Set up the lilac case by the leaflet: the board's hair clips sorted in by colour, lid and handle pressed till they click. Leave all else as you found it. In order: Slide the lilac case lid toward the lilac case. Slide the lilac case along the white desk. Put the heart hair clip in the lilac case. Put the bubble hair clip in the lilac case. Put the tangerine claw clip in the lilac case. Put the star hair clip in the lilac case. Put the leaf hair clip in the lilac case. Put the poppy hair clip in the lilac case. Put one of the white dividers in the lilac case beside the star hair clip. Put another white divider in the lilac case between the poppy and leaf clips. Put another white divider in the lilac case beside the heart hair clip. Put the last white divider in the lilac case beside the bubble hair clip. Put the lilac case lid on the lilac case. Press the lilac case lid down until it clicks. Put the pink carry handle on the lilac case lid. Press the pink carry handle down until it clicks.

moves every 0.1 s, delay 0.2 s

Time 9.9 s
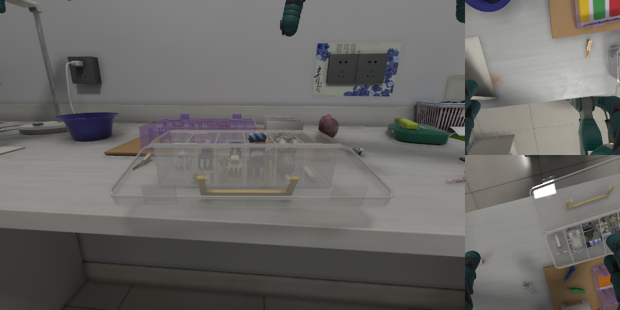C517 R532486314500600501404500528126t500425646i512574647m488574647e598440282 L428473343499600500596501473126t500575645i512426647m488426647e380441292 E516517

hold
E510496
E533488
E558479
E570474
E559478
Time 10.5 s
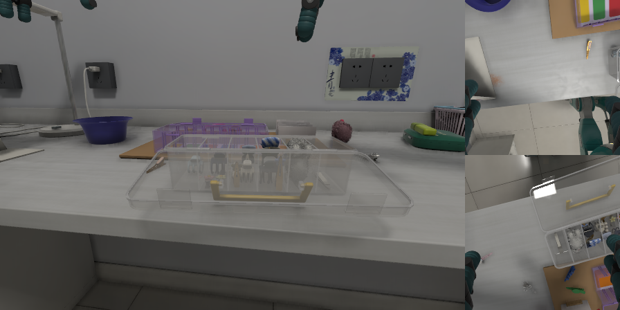C516 R535483309500600501405500533126t500425646i512574647m488574647e600437274 L433470343499600500595501468126t500575645i512426647m488426647e383439295 E523514

hold
hold
hold
hold
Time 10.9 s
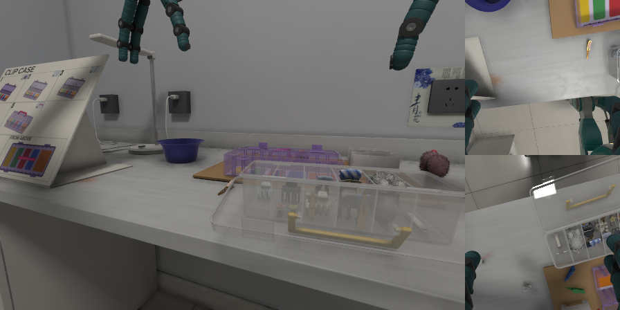C510 R557484298500600501416500555126t500425646i512574647m488574647e610439248 L466471356499600500584501445126t500575645i512426647m488426647e405440322 E534510

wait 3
L501501500t500492500i500509500m500509500
L502501501t500488500i500512500m500512500
L502501501t500489500i500511500m500511500
Lt500491499i500511499m500511499
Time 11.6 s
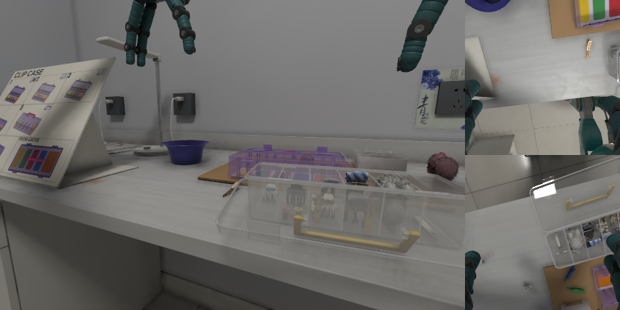C510 R558484297500600501417500556126t500425646i512574647m488574647e611439246 L469472357499600500583501444118t500568646i512434647m488434647e407440324 E534510

Lt500493500i500511500m500511500
Lt500494500i500511500m500511500
Lt500494500i500512500m500512500
Lt500493500i500512500m500512500 B504497494
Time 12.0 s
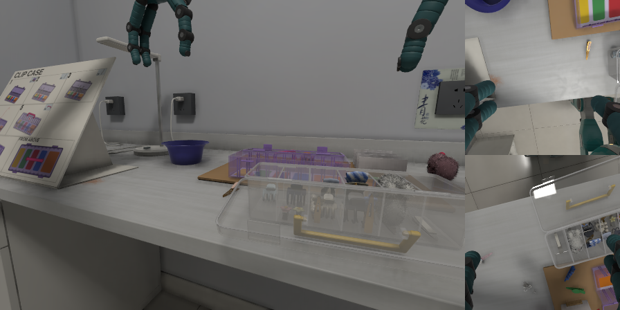C510 R558484297500600501417500556126t500425646i512574647m488574647e611439246 L469472357499600500583501444095t500558646i512447647m488447647e408440324 E534510

Lt500492500i500512500m500512500 B512490479
Lt500492500i500512500m500512500 B521482461
Lt500491500i500512500m500512500 B529475447
Lt500491500i500512500m500512500 B533471439
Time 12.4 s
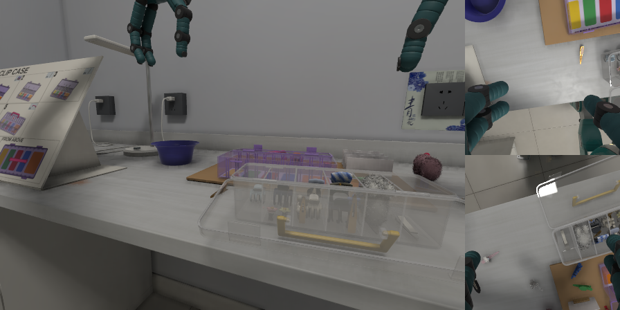C509 R568486293501600501421500561126t500425646i512574647m488574647e616440241 L483473358500600500580500439070t500549646i512462647m488462647e415442325 E534510

Lt500491500i500512500m500512500 B534471438
Lt500491500i500512500m500512500 B531473443
Lt500488500i500505500m500505500 B525478454
Lt500488500i500505500m500505500 B516486470
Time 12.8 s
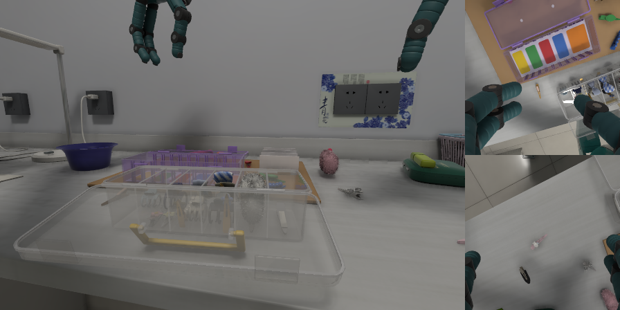C510 R564486291500600501421500562126t500425646i512574647m488574647e611440238 L480473357499600500579501438045t500538646i512476647m488476647e412441326 E534510

Lt500488500 B506495488
Lt500497499i500504499m500504499
Lt500488496i500511497m500511497
Lt500497499i500502499m500502499
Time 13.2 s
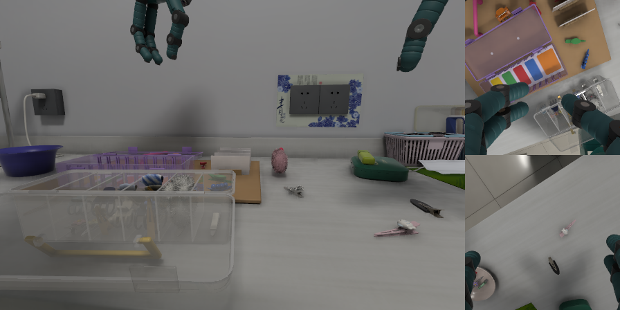C510 R555484292500600501419500558126t500425646i512574647m488574647e607438240 L467471354499600500582501442031t500527646i512479647m488479647e405439322 E534510

Lt500488497i500507498m500507498
Lt500501502i500495502m500495502
Lt500501502
hold
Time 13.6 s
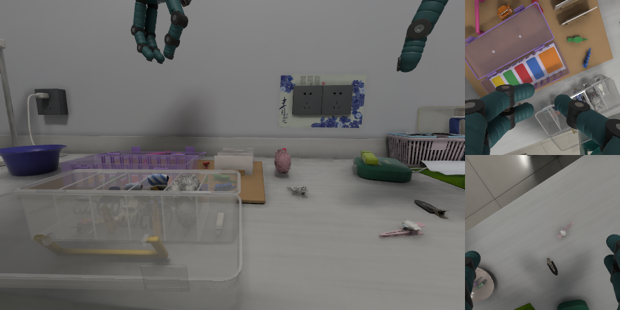C510 R555487296500600501418500557126t500425646i512574647m488574647e608441245 L467474356499600500583501444019t500519644i512483646m488483646e405442323 E534510

hold
L497500502500507500500
L493500505500515500500
L488500510500525500500
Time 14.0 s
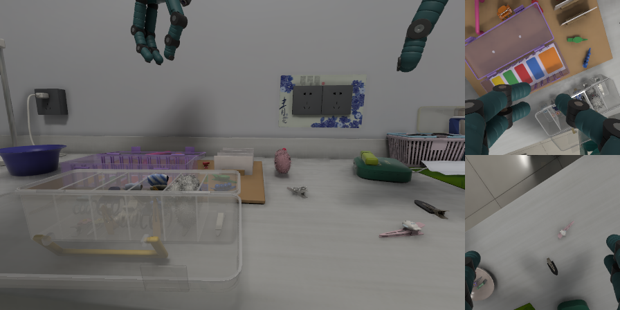C510 R556487296500600501418500557126t500425646i512574647m488574647e608441245 L466474356499600500580501440025t500522646i512480647m488480647e405443323 E534510

L484500513500534500500
L482503514500540500500
L482507514500541499500
L483515513500538499500
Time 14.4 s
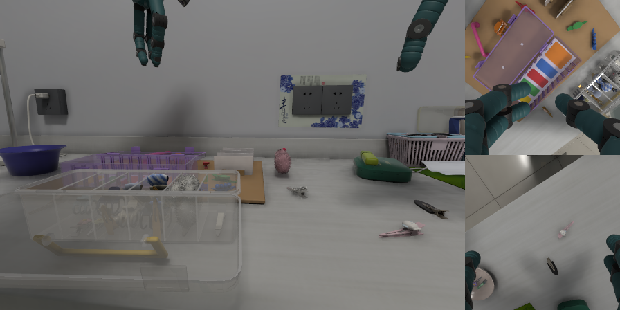C510 R555487296500600501418500557126t500425646i512574647m488574647e608441245 L460475362499600500544500410025t500522646i512480647m488480647e403444322 E534510

L486523511501533500500
L491531508501522500500
L496536504500512500500
L498539502
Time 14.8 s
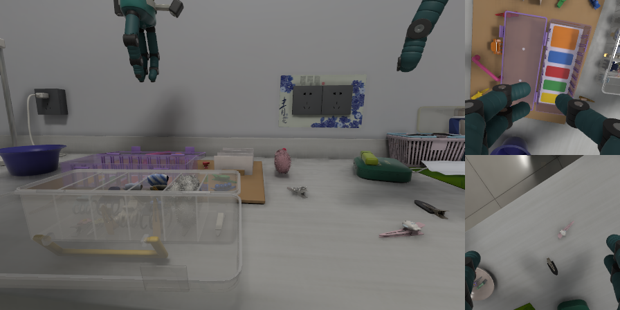C510 R555487296500600501418500557126t500425646i512574647m488574647e608441245 L454485366500600500498500400025t500522646i512480647m488480647e399448320 E534510

L499540501
L500537500
L500532500501500500500
L500524500
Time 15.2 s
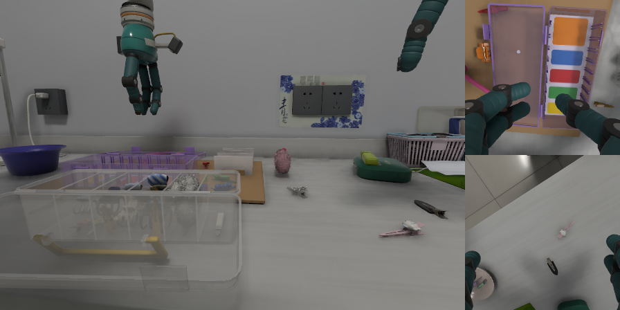C510 R555487296500600501418500557126t500425646i512574647m488574647e608441245 L453503367500600500494500400025t500522646i512480647m488480647e397450318 E534510

L500515500
L500507500
L500502500
hold
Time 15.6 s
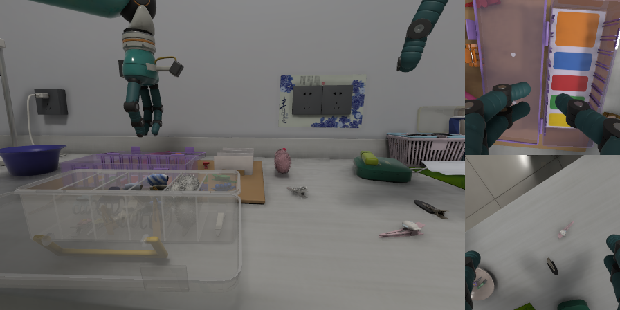C510 R555487296500600501418500557126t500425646i512574647m488574647e608441245 L453509367500600500493500400025t500522646i512480647m488480647e396451318 E534510

hold
L500505500
L500512499
L499519498
L499522498
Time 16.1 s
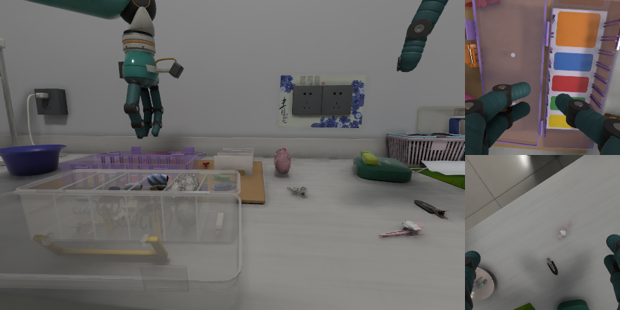C510 R555487296500600501418500557126t500425646i512574647m488574647e608441245 L453511367500600500493500400025t500522646i512480647m488480647e396451318 E534510

L499519498
L500515499
L500508499
L500502500
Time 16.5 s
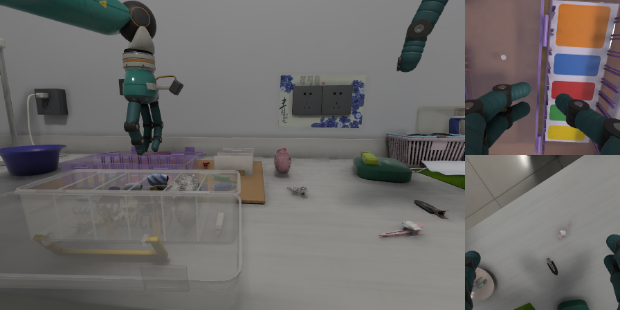C510 R555487296500600501418500557126t500425646i512574647m488574647e608441245 L453519366500600500493500400025t500522646i512480647m488480647e396451318 E534510

hold
Lt500495500i500505500m500505500
Lt500494500i500506500m500506500
hold
Lt500494500i500506500m500506500
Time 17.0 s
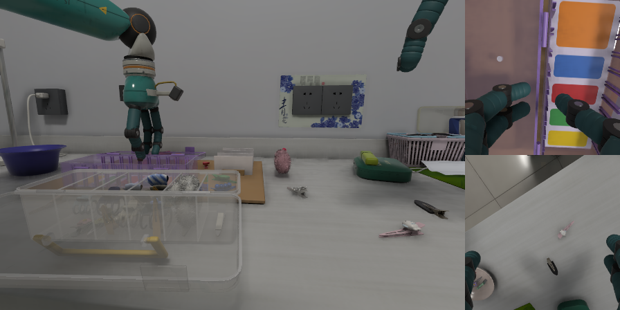C510 R555487296500600501418500557126t500425646i512574647m488574647e608441245 L453521366500600500493500400022t500520646i512481647m488481647e396451318 E534510

Lt500494500i500506500m500506500
Lt500494500i500506500m500506500
Lt500494499i500501499m500501499
Lt500494497i500506497m500506497
